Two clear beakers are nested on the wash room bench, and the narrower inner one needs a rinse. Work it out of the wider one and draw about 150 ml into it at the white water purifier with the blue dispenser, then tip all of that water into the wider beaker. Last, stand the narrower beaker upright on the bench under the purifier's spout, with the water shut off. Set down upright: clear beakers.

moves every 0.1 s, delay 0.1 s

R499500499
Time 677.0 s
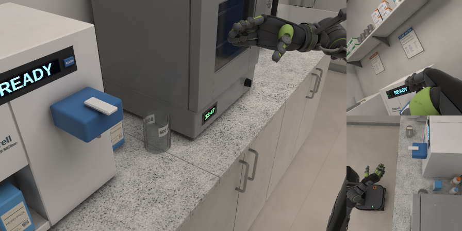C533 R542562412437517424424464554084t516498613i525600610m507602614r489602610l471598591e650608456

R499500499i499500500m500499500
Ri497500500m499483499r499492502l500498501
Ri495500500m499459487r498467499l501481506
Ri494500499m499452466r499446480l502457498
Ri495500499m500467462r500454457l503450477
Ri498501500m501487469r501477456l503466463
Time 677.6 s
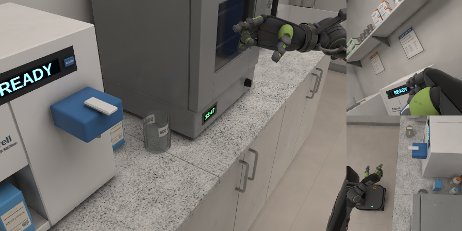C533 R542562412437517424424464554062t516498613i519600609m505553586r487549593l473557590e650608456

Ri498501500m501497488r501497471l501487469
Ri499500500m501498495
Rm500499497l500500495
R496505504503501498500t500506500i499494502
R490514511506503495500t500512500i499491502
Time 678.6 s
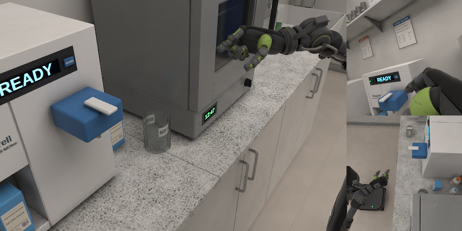C533 R532577424436544436423466554034t516516614i517582613m506550570r488546564l474544558e646606458

R473534524514506488500t500507500i501488500
R472533523514507488500t500508500i501489500
R471534523515507488500t500510500i500496500
R472534523515507488500t500511500i500499500
R472534523515507488500t500501499i500499500
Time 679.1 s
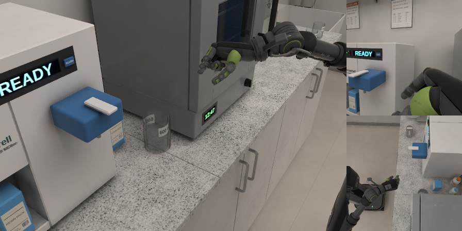C533 R518595437443569457422469553015t516529614i518570613m506550570r488546564l474544558e636601458

R472534523515507488500t501509497i502488498m500500499r500500498l500500499
R472534523514506488500t500503500i500498500m500501500r500500499l500501500
R472535524515506488500t501508498i501495499m500500499l500500499
R473534526515507488500t502516495i502488497m500500498r500500498l500500498
R475535530515507488500t500499500i500501500m500500501r500500501l501500500
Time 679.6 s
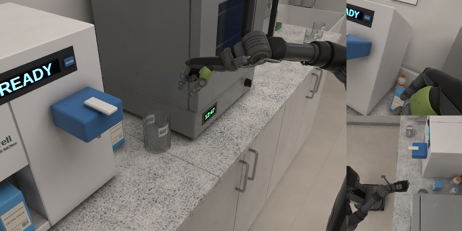C533 R505612450456588481421472554001t517538611i519561612m506550569r488546563l474544557e622596457

R478535534515507489500t499495502i499506501l500500501
R483534537514506489500
R487534539513506490500
R490533539512505491500
R491532535511505492500
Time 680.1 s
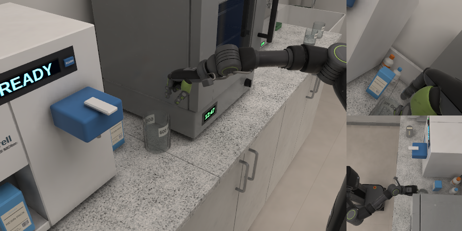C533 R497629469472596505421474556009t516534613i519567613m506550571r488546564l474544558e610596455

R493528528508504494500
R494522519506503496500
R496513510
R499506503502501499500
hold
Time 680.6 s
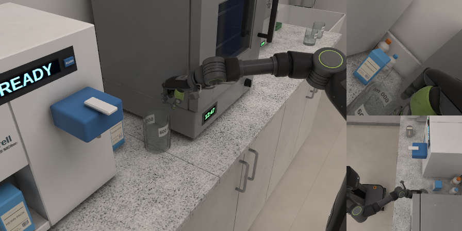C533 R495639478479597515422474557009t516533613i519567613m506550571r488546564l474544558e604598454

hold
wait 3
R500498497
hold
R500498497
hold
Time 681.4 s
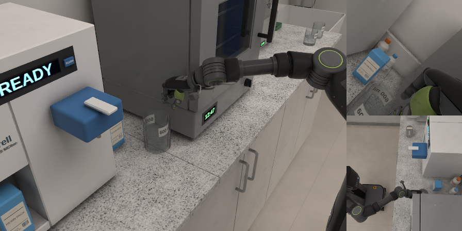C533 R495639478479597515422474557009t516533613i519567613m506550571r488546564l474544558e604598454

hold
R491504500499501499500
R483509503498502497500
R475516504497502495500
R473518505497503495500
R479520504498502497500
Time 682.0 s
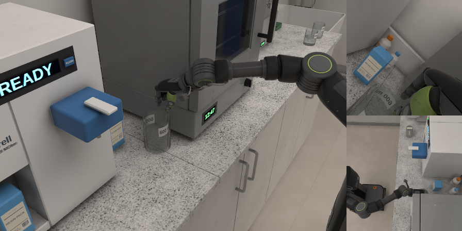C533 R487645480485598512422481560009t516533613i519567613m506550571r488546564l474544558e592602450

R488519503499501499500
R495519502
R498519502
R497519501
R497517501t500497500i499503500
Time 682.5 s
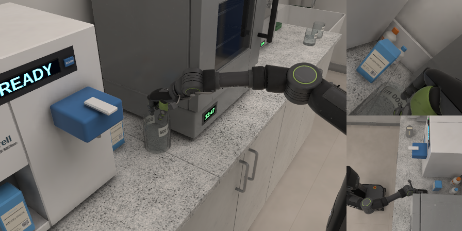C533 R483654482486598511423483561009t516533613i519567613m506550571r488546564l474544558e587607448

R498510500t500491500i499508500
Rt500486500i498513500
Rt500483500i498517499
Rt500477500i498525498
Rt500473500i499529497
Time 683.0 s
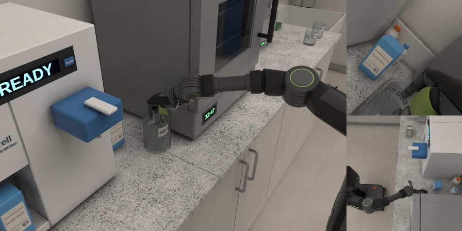C533 R483657482486598511422483561015t517528613i518570613m506550571r488546564l474544558e586608448

Rt499470499i498533495
Rt499466498i498536493
Rt498462497i498539491
Rt498458496i498543489
Rt498456494i499546487
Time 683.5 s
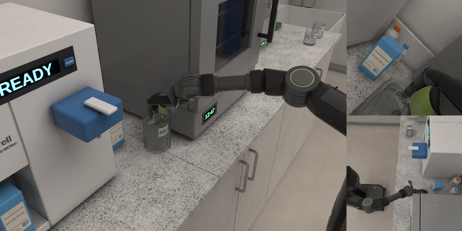C533 R483656482486599511423483561017t518527613i518570613m506550571r488546564l474544558e586608448

Rt498454492i499550484
Rt498456492i499551483
Rt498457493i499552483
Rt499460493i499553483
Rt499463493i499553483
Rt499466494i499553483
Rt499466494i499553483
Rt499468495i499553483
Rt499470495i499553483
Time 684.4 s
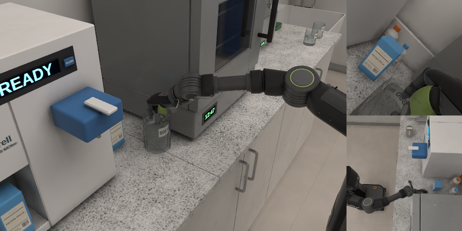C533 R483657482487599511422483561015t520529611i519569613m506550571r488546564l474544558e586608448

Rt499469496i499553483
hold
hold
Ri499552483
Ri499552483
Ri498552483
Ri498552483
Ri498552483
Ri498552483
Ri498552483
Ri498552483
Ri498552483
Ri498552483
Rt498466498i498552483
Ri498552483
Ri498552483
Ri498552483
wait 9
Rt497466497
hold
hold
Ri497552483
hold
hold
R500500499i498552483
R500493499i498552483
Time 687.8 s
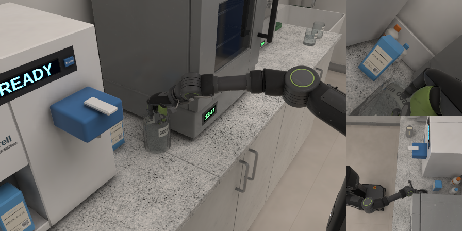C533 R483657482487599510422483561014t519529611i518569613m506550571r488546564l474544558e586608448

R500484499t498466498i498552483
R500472499
R501464498
R501456497501500501500i499552483
R501451497i499552483
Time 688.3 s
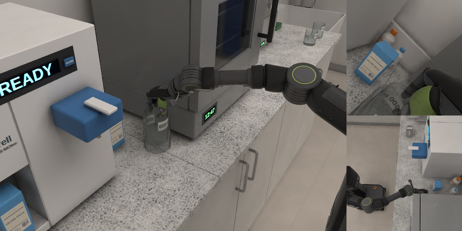C533 R483646482486598511423482561014t519530611i518570613m506550571r488546564l474544558e587604447

R501449497501500502500
R502451497
R502459497501500501500
R502469498
R501484498
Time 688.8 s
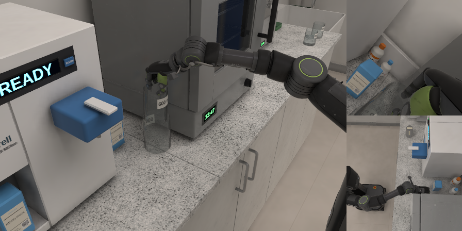C533 R483624481484598512423480560014t520530611i519570613m506550571r488546564l474544558e586598443

R500493499501501501500
hold
hold
R501499498
hold
hold
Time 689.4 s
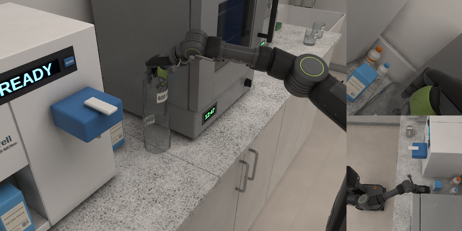C533 R483622481484598513424479561014t520530611i519570613m506550571r488546564l474544558e586597443

hold
hold
hold
Ri498552483
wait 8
R499496488500497500500
R498493477500494499500
R496488463500492499500
R494486454500490500500t497465498
R492493448500488500500
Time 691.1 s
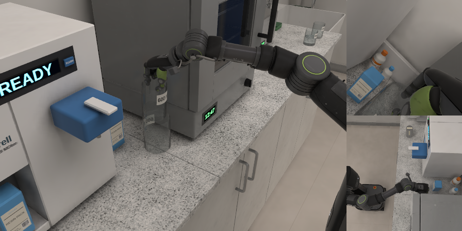C533 R482619472483598512419480555014t520530611i519570613m506550571r488546564l474544558e588595442

R492505449500487500500
R492524458499488499500
R492539468499489499500
R493551477499492499500
R492552481500493500500
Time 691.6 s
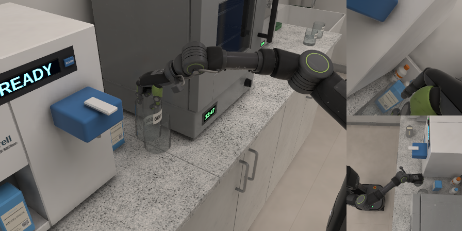C533 R478629452482598508410480538015t519529611i519570613m506550571r488546564l474544558e588597444

R488547475500493500500
R484539466500493500500
R480528456500494500500i498551483
R477517452500495500500i498551483
R475510449500495500500i498551483
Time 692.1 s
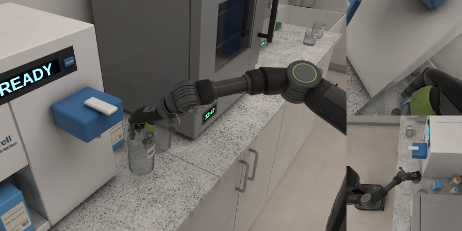C533 R471649437482598506406481528015t519529611i519570613m506550571r488546564l474544558e579603439

R475508449500495500500i498551483
R476505449500495501500i498551483
R477504451500495501500i498551483
R480503458500495500500i498551483
R484503467i498551483
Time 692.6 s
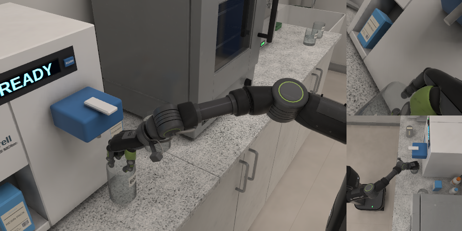C533 R459652413482598504404481520015t519529611i519570613m506550571r488546564l474544558e568609422

R491506480500498501500i498551483
R496508489i498551483
R499510496i498551483
R500510498i498551483
R501506499500500500500i498551483
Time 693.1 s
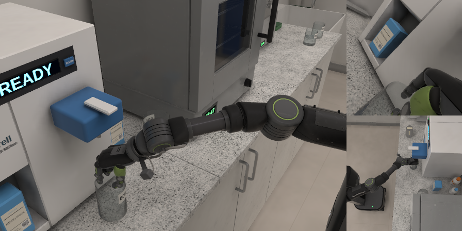C533 R455657405481598503403481517015t519529611i519570613m506550571r488546564l474544558e565614416

Ri498551483
R501501500i498551483
Rt497472500i498524497
Rt497483502i499504500
Rt497488502i499500500
Rt497492501i500498500
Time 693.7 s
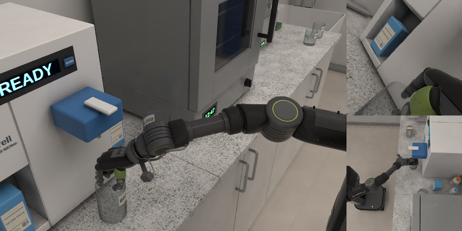C533 R455657405481598503403481518018t518525613i518569613m506550571r488546564l474544558e565614416

Rt499502500
Rt499506500
hold
Rt500506500
Rt500505500
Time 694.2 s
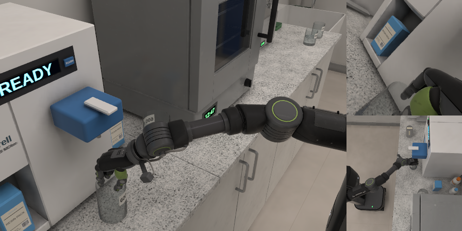C533 R455658405481598503403481517015t516528613i518567613m506550571r488546564l474544558e565614416

Rt500503500
Rt501511497i502489498m500500499r500500499l500500499
Rt502520492i503480494m500499497r500500497l501500498
Rt500500501i500502500m500499500r499500500l501500500
Rm500500501r500500501l500500501
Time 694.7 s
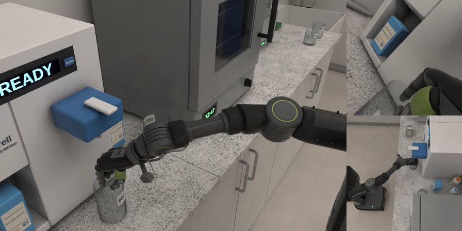C533 R455658405481598503403481517000t517542610i520555610m506550569r488546562l474544557e565614416

Rt499491503
hold
hold
hold
R502499500
hold
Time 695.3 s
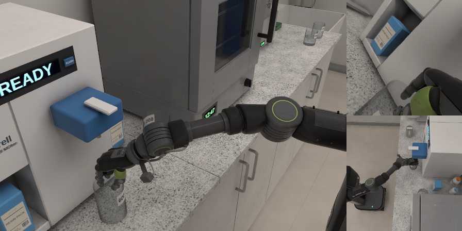C533 R455658405481598503403481517009t516533613i519567613m506550571r488546564l474544558e565614416

hold
hold
R503490499
R505480498t500494501i499505501
R509469497500500501500t500492501i499507501
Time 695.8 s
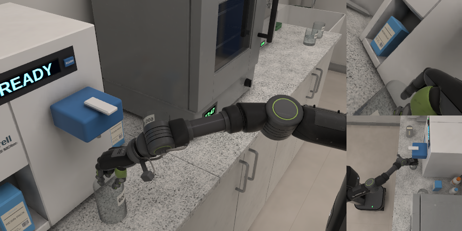C533 R456655406481598504403481517010t516533613i519568613m506550571r488546564l474544558e566611418

R514467495501500502500t500493500
R524475492502501505500
R533488489502502507500
R541497486503502509500e527467525
R547498483503502511500e529469521
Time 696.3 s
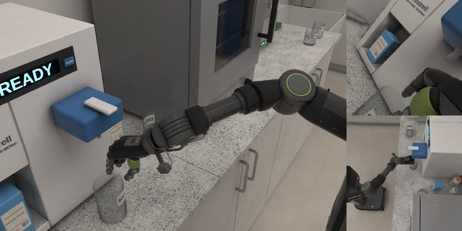C533 R467645402472596507406471519020t516526613i518573613m506550571r488546564l474544558e575597428

R550494481504502513500e528472516
R546484482504503515500e525476510
R536474483505504517500
R522466486505504518500
R511461488506504518500
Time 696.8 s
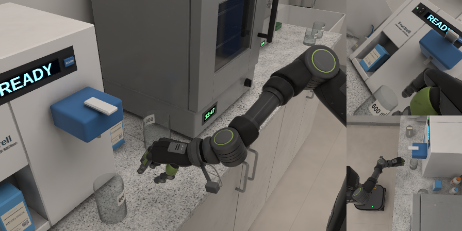C533 R486636394448584516418446520020t516526613i518573613m506550571r488546564l474544558e586585432

R503457491506504518500
R498456492506504518500
R494455493506504518500
R491454493506504518500e496495487
R489453493506504518500
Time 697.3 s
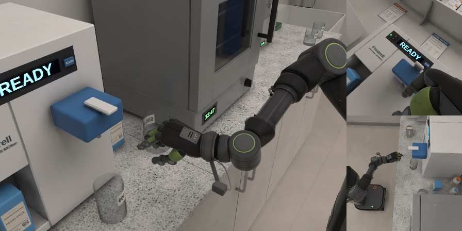C533 R484614391427563527440422519020t516526613i518573613m506550571r488546564l474544558e587580426

R488454494505504519500
R490457494505503518500
R492463494505503516500
R495470495504502513500
R497479496503502510500
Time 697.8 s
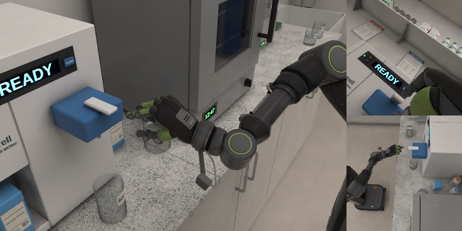C533 R479594389415539536464408514020t516526613i518573613m506550571r488546564l474544558e585578419

R499490498
hold
R500499500
hold
Rt500501500i500501500
R494501504
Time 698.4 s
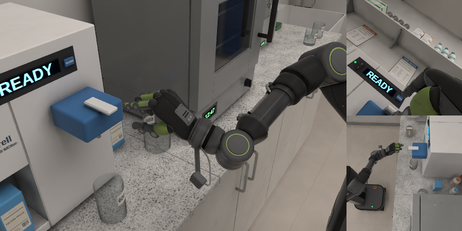C533 R479591388414535537468406514020t516526613i518573613m506550571r488546564l474544558e585578418

R486503510500499500500
R479504516
R477504517500498500500
R478504517
R480502515
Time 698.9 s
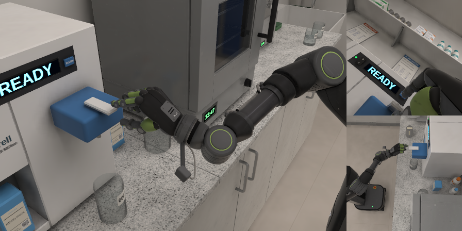C533 R470593395413535535468406513019t516527613i518573613m506550571r488546564l474544558e581582419

R487502510500499501500
R494500504
hold
Rt500501500i500498500
Rt500504500i500495499
hold
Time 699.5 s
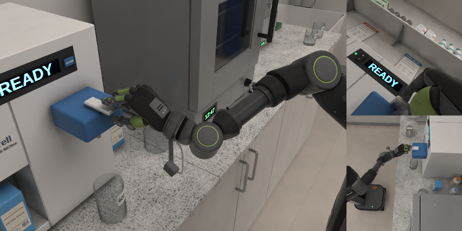C533 R466593398413534535468406513018t516527613i518572613m506550571r488546564l474544558e580584419

Rt500504500i500496499
Rt500504500i500502500
Ri499504501
Rt500504500
Rt500504500
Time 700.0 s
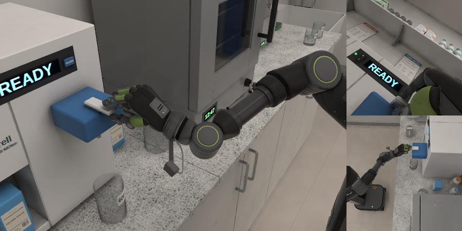C533 R466593398413534535469406513012t516533613i518571613m506550571r488546564l474544558e580584419

Rt500504500i501497500
Rt500504500i501495499
Rt500504500
Rt500504500i500497499
Rt500501500i500500501
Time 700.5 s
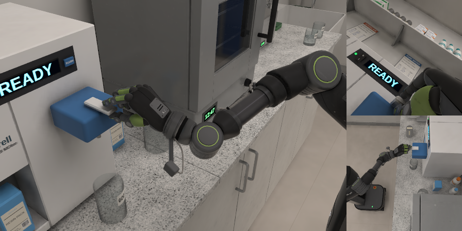C533 R466594398413534535468406513004t516538614i519566612m506550571r488546564l474544558e580584419

Rt500499500i499504501
hold
Ri500498500
hold
Ri501496500
Ri501495500
hold
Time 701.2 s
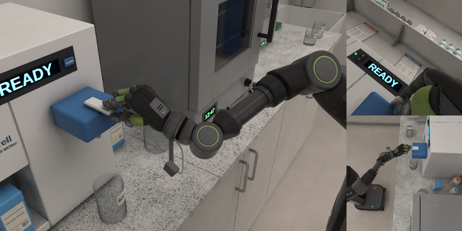C533 R466593398413534535469406513005t516537613i519566613m506550571r488546564l474544558e580584419

Ri500496499
Rt500502500
Rt500506498i500496499m500500499r500500499l500500499
R501500499t501511496i501492498m500499497r500500497l500500498
Rt502513495i502490497l501500498
Rm500500497l501500498
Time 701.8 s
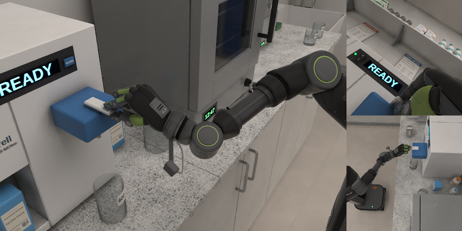C533 R466593398413534535469406513001t516538613i519561612m506550569r488547562l474544557e580584419

Rm500500497r500500498l501500498
Rt501511496r500500498
Rm500500497r500500498l500500498
hold
R501497499499500497500m500500497r500500498l500500498
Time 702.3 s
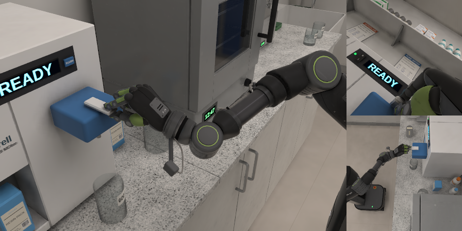C533 R466593398413534535469406513001t516538613i520560612m506550565r488546559l475544554e580584419

R500489499496500492500
R499480501492500487500
R497473502489500484500t502513496i501493498m500501498r500500498l500500499
R495473504489500484500
R492475505489500484500
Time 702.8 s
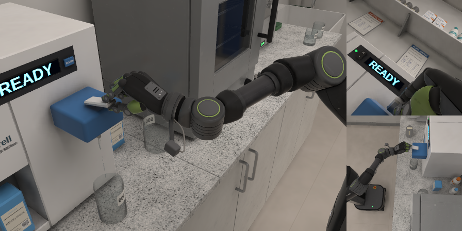C533 R465586399422555529451417525002t516536613i520558611m506550562r488547556l475544552e582581418

R492479505491500486500
R493486504493499490500
R496493502497499495500
hold
R499498499500500500500i500495499r500501499l500501499
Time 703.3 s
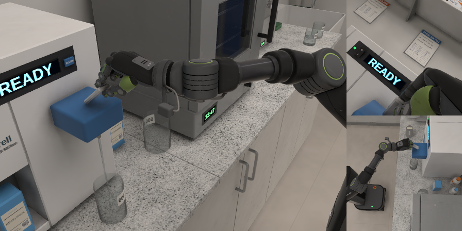C533 R463580400431569523439428532002t516536614i521558611m506551561r488546556l475544552e580582416

hold
hold
hold
hold
hold
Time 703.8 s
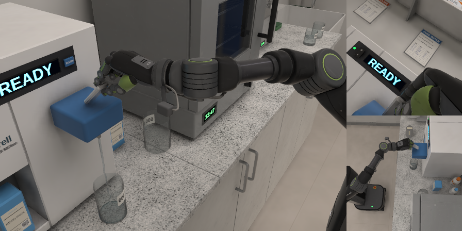C533 R462580400431569522439428532001t516538613i520560612m506551561r488547555l475545551e580582415

hold
hold
hold
hold
hold
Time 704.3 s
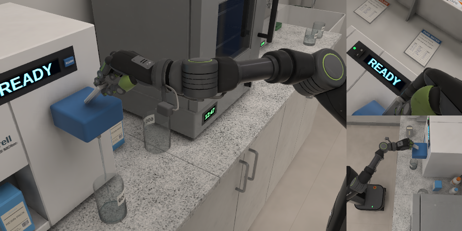C533 R462580400431569522439428532001t516538613i520560612m506551561r488547555l475545551e580582415

hold
hold
hold
hold
hold
